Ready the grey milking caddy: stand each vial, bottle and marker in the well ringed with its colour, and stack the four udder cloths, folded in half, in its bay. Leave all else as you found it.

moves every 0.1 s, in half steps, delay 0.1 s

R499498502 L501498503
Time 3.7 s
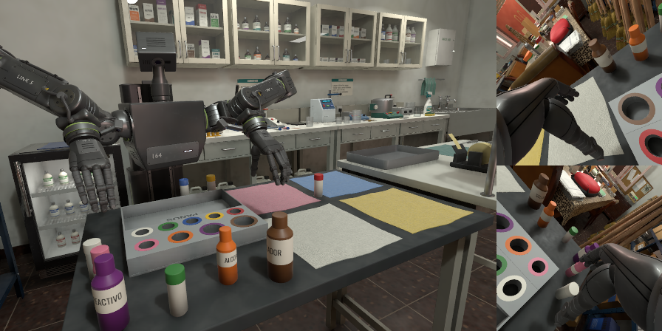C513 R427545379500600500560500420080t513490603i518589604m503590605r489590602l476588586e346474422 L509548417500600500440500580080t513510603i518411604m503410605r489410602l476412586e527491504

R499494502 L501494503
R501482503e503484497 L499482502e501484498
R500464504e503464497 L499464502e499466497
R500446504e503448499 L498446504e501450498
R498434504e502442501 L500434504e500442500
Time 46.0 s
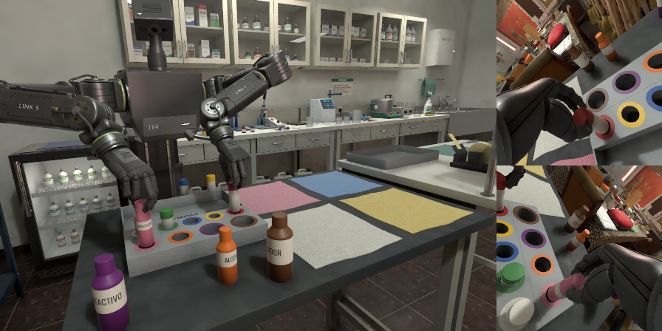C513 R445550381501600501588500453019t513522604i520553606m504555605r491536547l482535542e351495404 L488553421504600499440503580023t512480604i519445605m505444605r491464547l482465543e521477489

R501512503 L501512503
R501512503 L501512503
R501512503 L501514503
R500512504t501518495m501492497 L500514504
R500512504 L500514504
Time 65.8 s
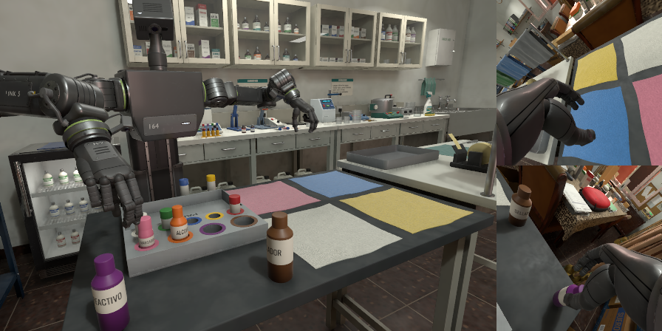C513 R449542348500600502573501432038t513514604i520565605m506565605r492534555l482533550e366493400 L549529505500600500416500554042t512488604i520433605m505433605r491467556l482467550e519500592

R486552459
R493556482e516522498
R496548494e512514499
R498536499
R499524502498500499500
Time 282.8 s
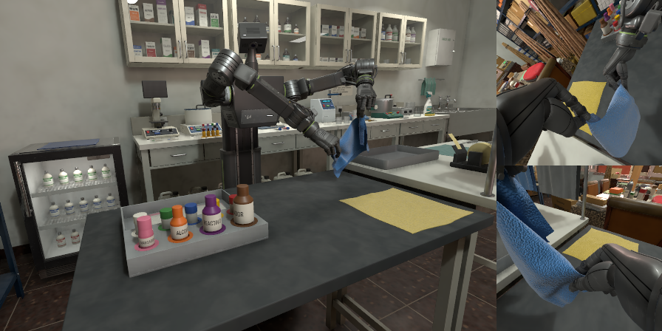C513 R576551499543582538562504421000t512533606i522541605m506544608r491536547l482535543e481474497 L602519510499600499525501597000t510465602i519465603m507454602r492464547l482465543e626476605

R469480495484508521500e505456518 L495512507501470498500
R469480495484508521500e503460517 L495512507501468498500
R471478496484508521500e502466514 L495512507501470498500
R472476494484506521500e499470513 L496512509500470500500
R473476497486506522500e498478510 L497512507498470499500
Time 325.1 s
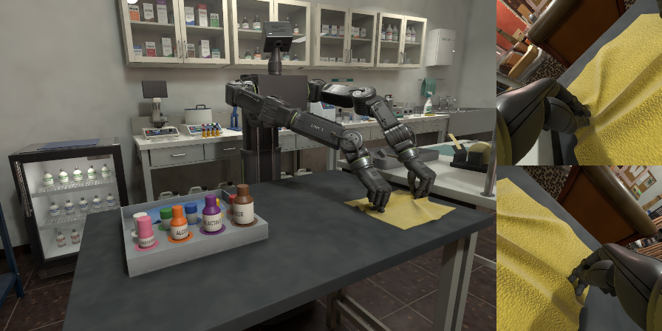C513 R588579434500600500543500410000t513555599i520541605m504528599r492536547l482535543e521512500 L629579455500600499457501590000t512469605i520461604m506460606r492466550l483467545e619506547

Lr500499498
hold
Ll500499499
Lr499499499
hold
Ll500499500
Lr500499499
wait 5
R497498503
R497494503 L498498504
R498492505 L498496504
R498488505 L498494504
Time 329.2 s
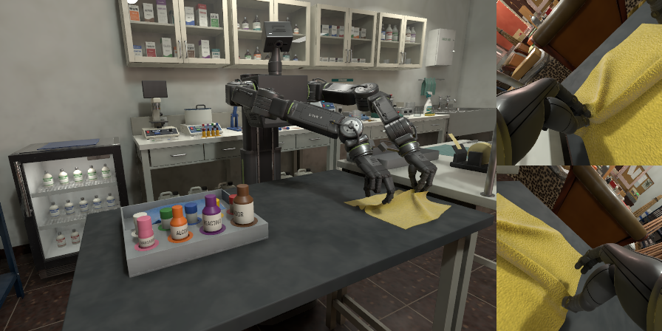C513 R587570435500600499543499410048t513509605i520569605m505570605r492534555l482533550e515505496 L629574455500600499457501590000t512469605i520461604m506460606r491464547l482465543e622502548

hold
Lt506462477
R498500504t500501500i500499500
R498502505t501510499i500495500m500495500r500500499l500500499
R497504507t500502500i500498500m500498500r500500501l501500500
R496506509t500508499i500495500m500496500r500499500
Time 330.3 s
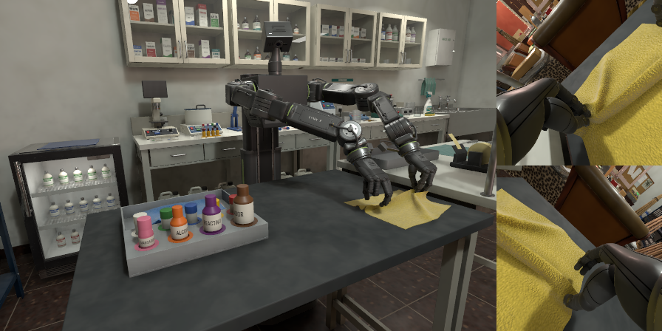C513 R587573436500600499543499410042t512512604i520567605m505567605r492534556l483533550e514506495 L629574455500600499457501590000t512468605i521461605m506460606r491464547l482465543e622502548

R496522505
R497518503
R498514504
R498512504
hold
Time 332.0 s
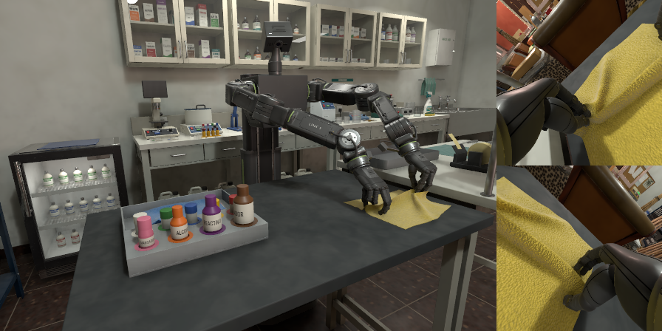C513 R587579437500600499543499410042t512512604i520567605m505567605r492534556l483533550e516510497 L629574456500600499457501590000t512468605i521461605m506460606r491464547l482465543e622502548

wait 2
R498496504t501502500i500499500
R498494504t501512499i499494500m500495500r500500499l500500499
R499490502t502525494i499488498m500488497r500500497l500500498
R497488501t503536487i498481496m500482494
Rt499493502i501501501m500500501r500500501l500500501
Ri501507502
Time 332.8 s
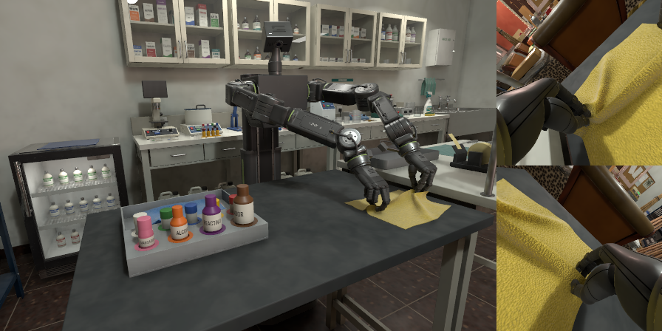C513 R587578437500600499543499410000t514540597i518552603m505553601r492534553l482533548e516509497 L629574455500600499457501590000t512468605i521461605m506460606r491464547l482465543e622503548

R498496504i501510502
hold
R498498504t500497500i500501500
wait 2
Rt500507500i500495500m500495500
Rt500506500
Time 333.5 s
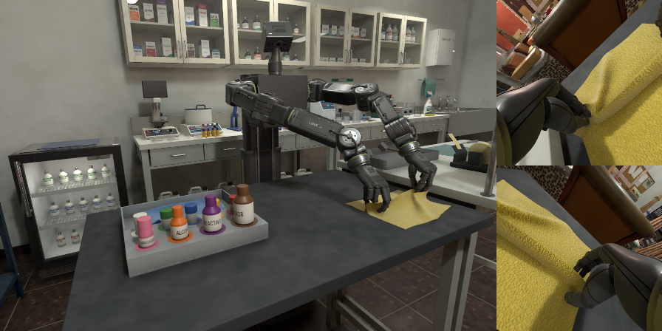C513 R587577437500600499543499410033t512516605i520562605m505562605r492534555l482533550e515509497 L629574455500600499457501590000t512468605i521461605m506460606r491464547l482465543e622502548

Rt500506500i500495500m500495500
Rt500505500i500494500m500495500
Rt500505500i500495500m500495500
Rt500505500i500494500m500495500
Rt500505500i500494500m500495500
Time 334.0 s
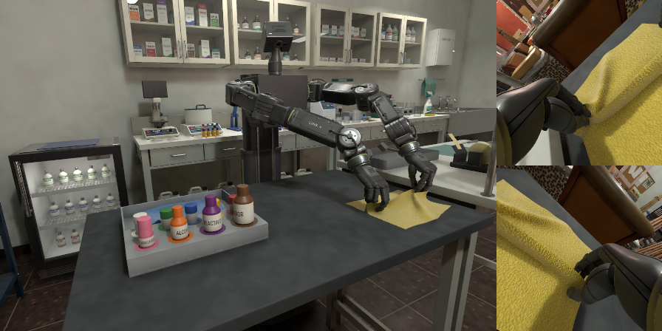C513 R587577437500600499543499410016t512525605i520554606m505554605r492534555l482533550e515509497 L629574455500600499457501590000t512468605i521461605m506460606r491464547l482465543e622502548

Rt500505500i500494500m500495500
Rt500505500i500494500m500495500
Rt500506500i500494500m500494500
Rt500506500i500494500m500494500
Rt500506499i500493498m500494499
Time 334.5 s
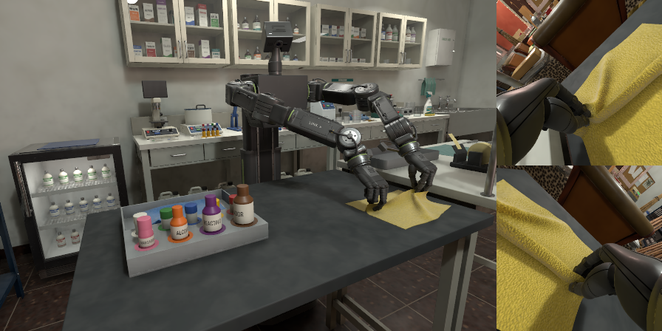C513 R587577437500600499543499410001t513532605i520546606m505546606r492534555l482533550e515509497 L629574455500600499457501590000t512468605i521461605m506460606r491464547l482465543e622502548

Rt500508499m500493499
Rt501512496i498494498m500495497
Rt503527489i496489495m499488493r500500498l500500498
Rt505540479i493483491m498482488
Rt507542475i492480489m498480487r500500497
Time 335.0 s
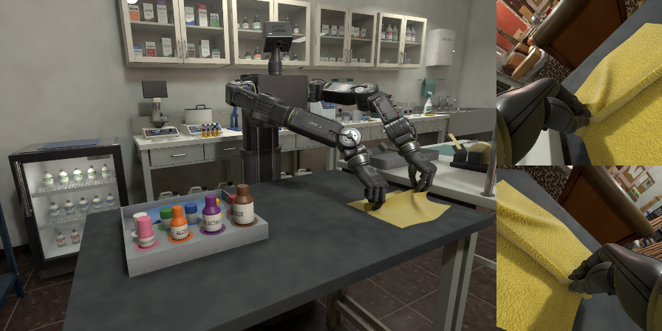C513 R587577437500600499543499410000t512533606i521541605m505544606r492534555l482533550e515509497 L629574455500600499457501590000t512468605i521461605m506460606r491464547l482465543e622502548

Ri491483490l501500498
R497498503i492482490r500500498
Rr500500498l501500498
Rr500500498l500500498
Rr500500498l500500498
Rr500500498l500500498
Rr500500498
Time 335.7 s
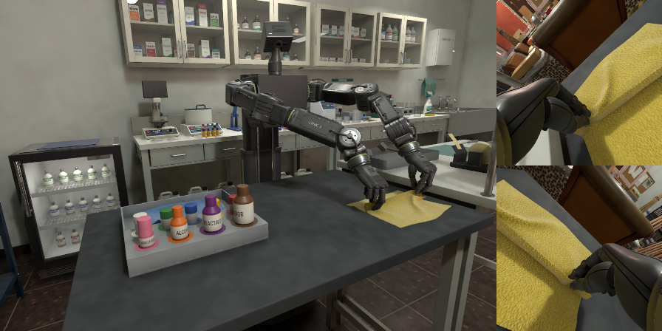C513 R587577437500600499543499410000t512535605i521541605m505544606r492534550l482533545e515509497 L629574455500600499457501590000t513468605i521461605m506460606r491464547l482465543e622503548

Rl500501499
Rr499501499l500501499
hold
R497494503l500501499 L498494504
R497490503r500501499 L498490504
R497484503 L498484504
R498478504r500501499 L498478505
R498472504r500501499 L498472505
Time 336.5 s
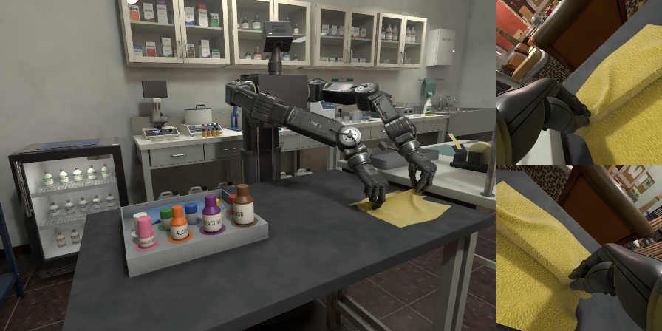C513 R587576437500600499543499410000t512535605i521541605m505544606r492535547l482535543e515508496 L629573455500600499457501590000t513468605i521461605m506460606r491464547l482465543e622502548

R498466504 L498466505
R499460502 L498460504
R499454502500498500500 L498456504
R498452504 L498452505
R498450504 L498450505
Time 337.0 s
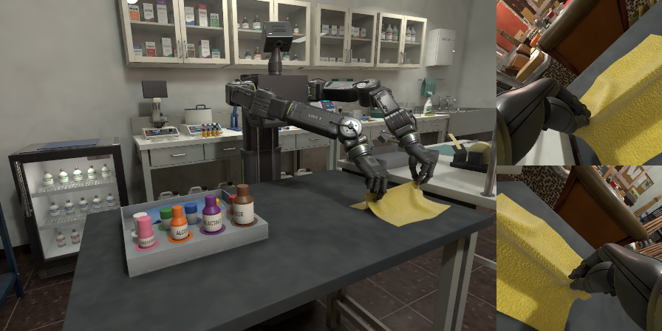C513 R587569436500600499543499410000t512535605i521541605m505544606r492536547l482535543e513505495 L629566456500600499457501590000t513468605i521461605m506460606r491464547l482465543e624498549

R498450504 L498452505500498500500
R498452504 L498450505
R497452503 L498452505
R496452505 L498450505e501472503
R498450505500498500500e495474498 L496452505
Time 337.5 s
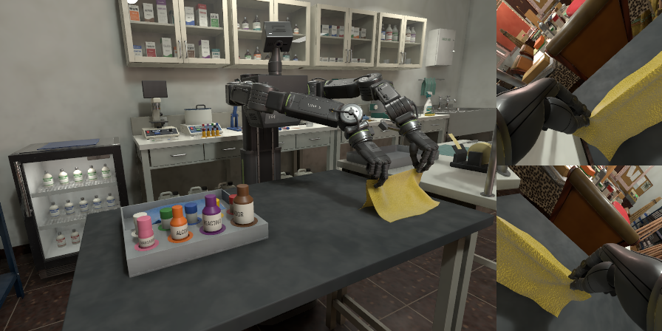C513 R587560437500600499544499410000t512535605i521541605m505544606r492536547l482535543e511500493 L629556456500600499456501590000t513468605i521461605m506460606r491464547l482465543e626492551

R497450507e497468497 L498452505
R495450507e495474498 L497452507
R494452508e492476499 L493452510
R491454511e488478497 L490454513
R487454514e485478495 L489456515
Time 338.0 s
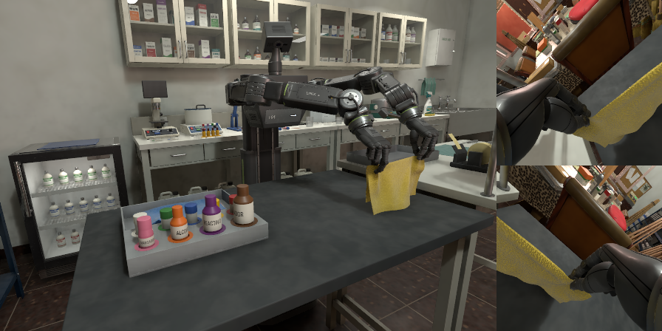C513 R587549437500600499544499410000t512535605i521541605m505544606r492536547l482535543e509493492 L628546457500600499456501590000t513468605i521461605m506460606r491464547l482465543e627485552

R486456518e480478496 L487458519
R482458521e476476496 L484458521
R481462524500498500500e474478495 L481460524
R478462525e471476496 L480462526500498500500
R476464529 L476466529
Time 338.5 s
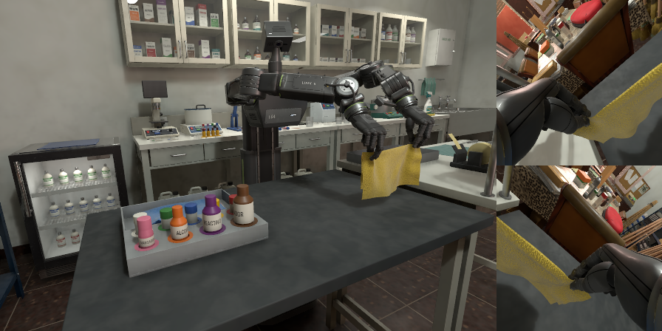C513 R584541441500600499544499410000t512535605i521541605m505544606r492536547l482535543e503488491 L625538460500600499456501590000t513468605i521461605m506460606r491464547l482465543e630479555

R475468531 L475470531
R475470533 L475470531
R475472531 L475472531
R476476529 L476474529
R478478525 L480480526
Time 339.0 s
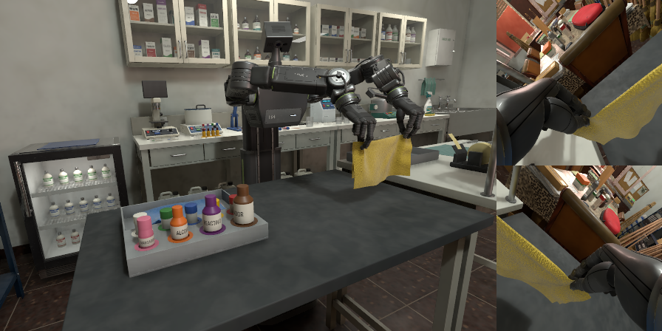C513 R579534446500600499545499411000t512535605i521541605m505544606r492536547l482535543e495483490 L620531466501600499455501589000t513468605i521461605m506460606r491464547l482465543e632474559

R482482521 L482482521
R486486518 L486486518
R490488513 L490490513
R491492509 L493492510
L495494507
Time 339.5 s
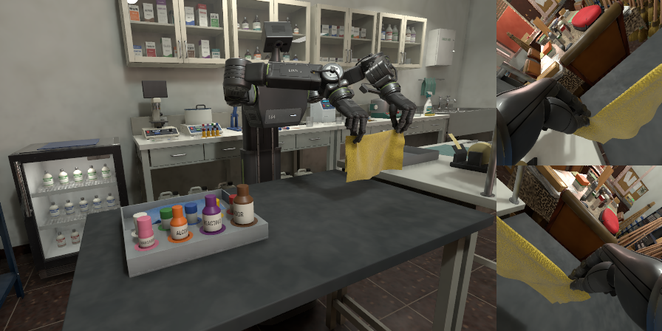C513 R576531450500600499545499411000t512535605i521541605m505544606r492536547l482535543e491481490 L617528470501600499455501589000t513468605i521461605m506460606r491464547l482465543e633471562

hold
R498498504500498500500 L498498504
hold
hold
hold
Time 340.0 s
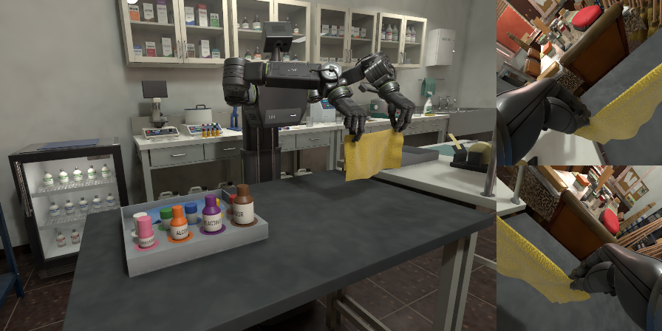C513 R575530451500600499546499411000t512535605i521541605m505544606r492536547l482535543e490480490 L617527470500600499455501589000t513468605i521461605m506460606r491464547l482465543e633471562

hold
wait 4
R494500504 L494498504
R489500506 L489498506
R481498509 L481498509
R473498512 L475498513
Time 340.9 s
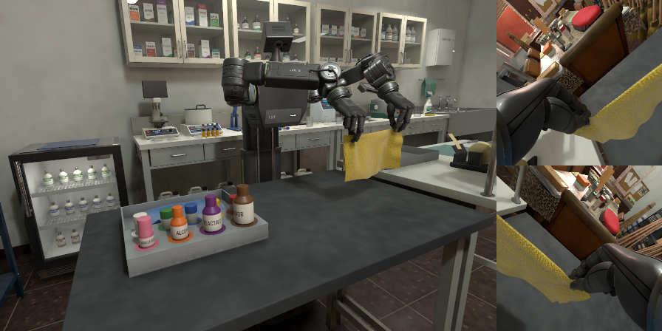C513 R575531451500600499546499411000t512535605i521541605m505544606r492536547l482535543e489480490 L616527471500600499455501589000t513468605i521461605m506460606r491464547l482465543e633471562

R465498515 L467500516e493490497
R460500517 L460500517
R452500520 L452500520
R446500522e450494504 L446500522
R444500523 L443500525
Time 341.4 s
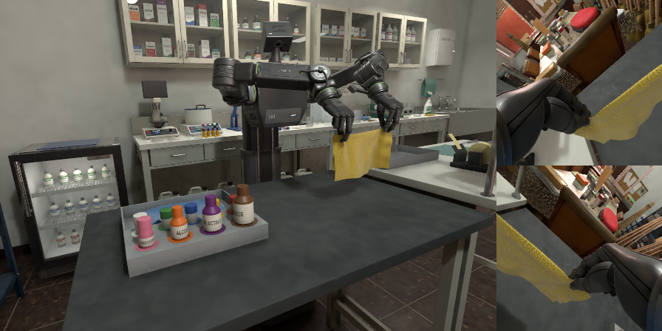C513 R567531454500600499546499411000t512535605i521541605m505544606r492536547l482535543e482480490 L608528474500600499455501589000t513468605i521461605m506460606r491464547l482465543e632468562

R441498524 L443500525
R441500524 L441500524
R441500524 L441500524
R441500524 L441500524
R441500524 L443500525e479486488
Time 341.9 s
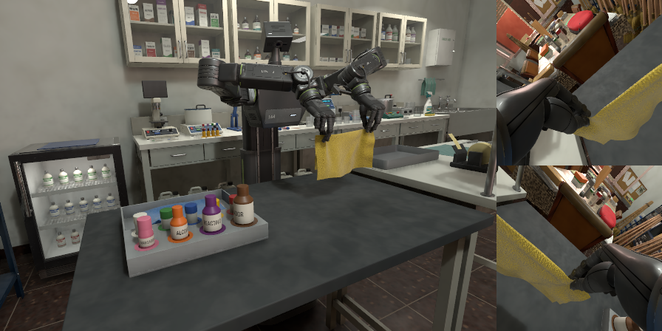C513 R555531459501600499546498411000t512535605i521541605m505544606r492536547l482535543e469480492 L596528478501600499455501589000t513468605i521461605m506460606r491464547l482465543e629466560

R443500525 L443500525
R443500525 L442500527
R443500525 L442500527
R441500524 L441500524
R443500525e446504524 L443500525
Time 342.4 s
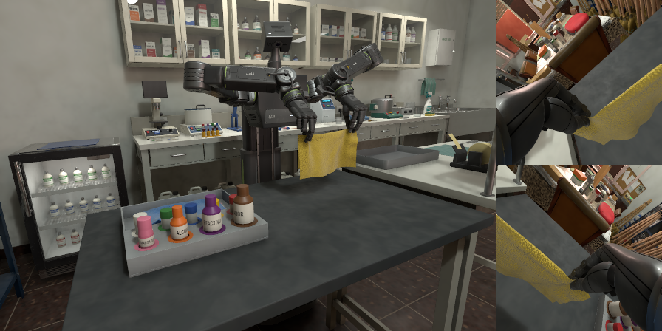C513 R542531464501600499546498411000t512535605i521541605m505544606r492536547l482535543e457481496 L583528483501600499455501589000t513468605i521461605m506460606r491464547l482465543e625464558

R443500525e449504526 L443500525
R448500523e456504524 L448500523
R456500520 L456500520
R464500517 L464500517
R472500514 L472500514
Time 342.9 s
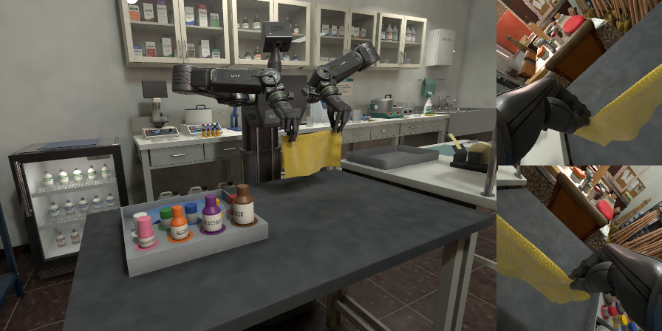C513 R531531468501600499546499411000t512535605i521541605m505544606r492536547l482535543e446482501 L572528487501600499455501589000t513468605i521461605m506460606r491464547l482465543e620462554

R480500511 L480500511
R485498509 L485498509
hold
hold
hold
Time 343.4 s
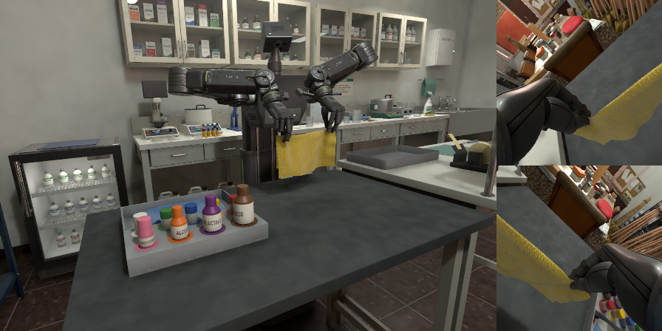C513 R527532469500600499546499411000t512535605i521541605m505544606r492536547l482535543e441483504 L568528489501600499455501589000t513468605i521461605m506460606r491464547l482465543e617462553

hold
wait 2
R504498502 L503500503
L505500502
hold
hold
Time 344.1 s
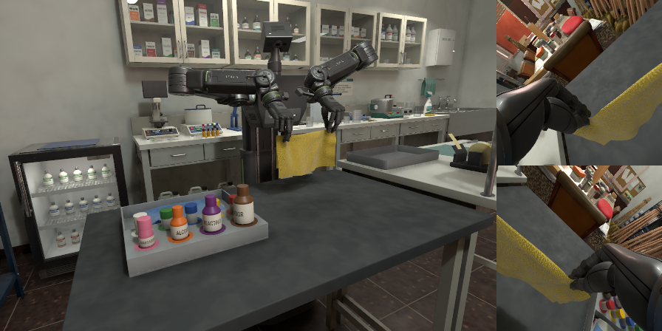C513 R528532469500600499546499411000t512535605i521541605m505544606r492536547l482535543e442483504 L569528489500600499455501589000t513468605i521461605m506460606r491464547l482465543e617462553

hold
hold
B500498500
B499493500
B498485500
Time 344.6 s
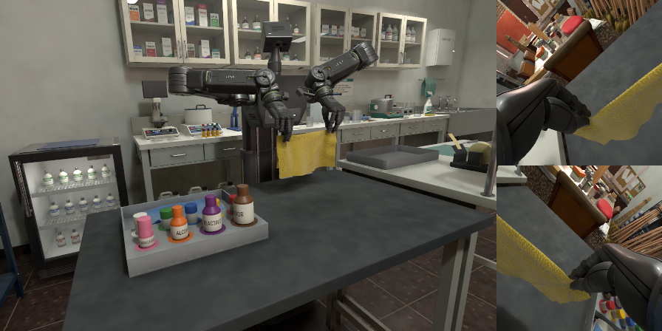C513 R528531469500600499546499411000t512535605i521541605m505544606r492536547l482535543e441483503 L569529488500600499455501589000t513468605i521461605m506460606r491464547l482465543e617462553

L495498502 B497477501
B496469501
B496462501
B495455501
B494450501
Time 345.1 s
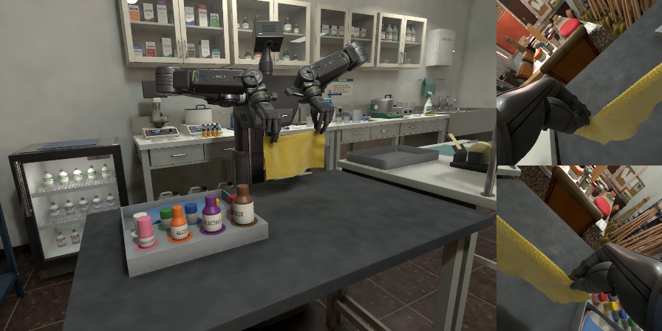C513 R515531465500600499546499411000t512535605i521541605m505544606r492536547l482535543e429483499 L556528484500600499455501589000t513468605i521461605m506460606r491464547l482465543e604462549

B493446501
B493442502
B493439502
R499500502 B493437501
L501500503500498500500 B492436501
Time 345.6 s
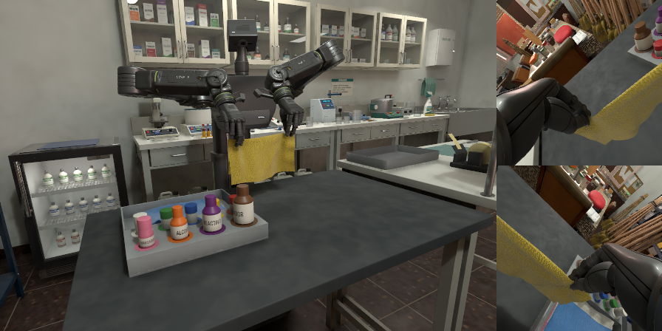C513 R487531455500600499546499411000t512535605i521541605m505544606r492536547l482535543e401483488 L528528474500600499454501589000t513468605i521461605m506460606r491464547l482465543e576462539

L501500503 B492437502
B493439502
B493441501
B493444501
B494449501
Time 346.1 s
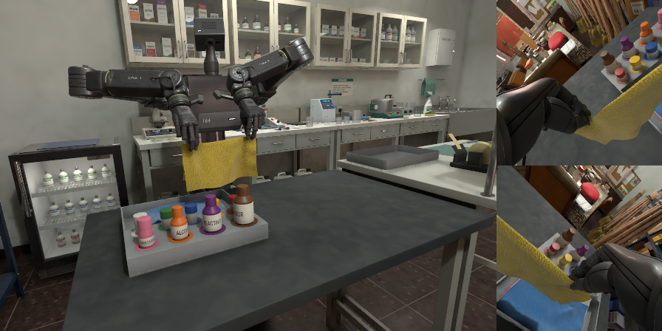C513 R456532443500600499547499412000t512535605i521541605m505544606r492536547l482535543e370483476 L497529463500600499453501588000t513468605i521461605m506460606r491464547l482465543e544462528

B495455501
B495461501
L505498504 B496468501
B497475501
B498482501
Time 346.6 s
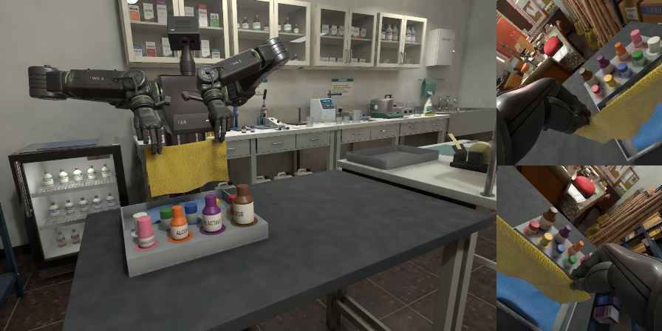C513 R434532435501600499547499412000t512535605i521541605m505544606r492536547l482535543e348483468 L475529455501600499453501588000t513468605i521461605m506460606r491464547l482465543e523462521

B499490500
hold
hold
hold
hold
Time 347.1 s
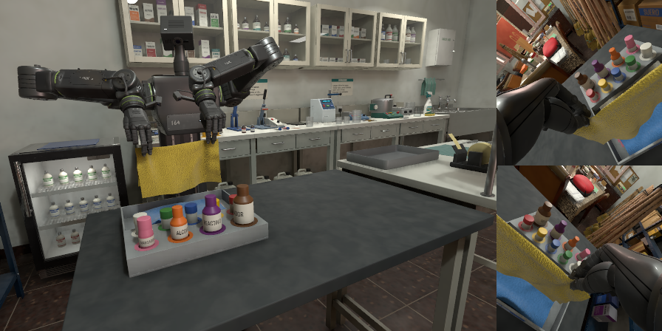C513 R430532433500600499547499412000t512535605i521541605m505544606r492536547l482535543e344483466 L471529453500600499453501588000t513468605i521461605m506460606r491464547l482465543e518462519

hold
hold
hold
hold
hold
